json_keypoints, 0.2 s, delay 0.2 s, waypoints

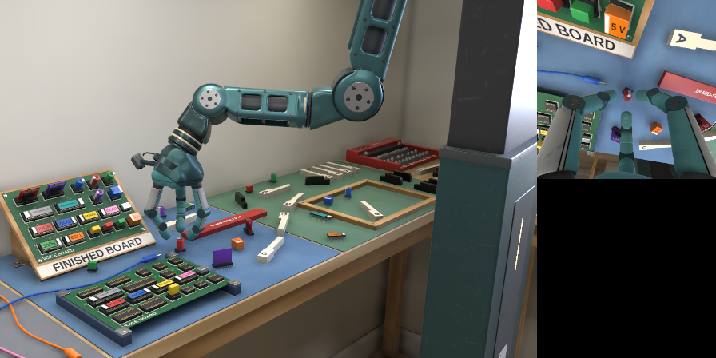R 370 248 48, 0 0 -100, -34 -94 0, 34, tips 0 -25 152, 22 13 153, -22 13 153. Base. Camera -404 1022 469, 57 -77 -28, -80 -60 2
{"arm": {"points": [370.2, 248.2, 167.5, 379.2, 273.7, 47.5, 360.9, 222.8, 47.5], "thumb": [0.0, -25.4, 152.4], "index": [21.9, 12.6, 152.9], "middle": [-22.0, 12.7, 152.6]}, "base": [0.0, 0.0, 0.000]}

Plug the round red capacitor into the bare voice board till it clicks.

{"arm": {"points": [370.3, 246.2, 149.3, 377.3, 266.2, 29.3, 362.9, 226.3, 29.3], "thumb": [0.0, -20.4, 152.4], "index": [16.9, 9.7, 152.9], "middle": [-17.0, 9.7, 152.6]}, "base": [-0.2, 0.0, 0.000]}
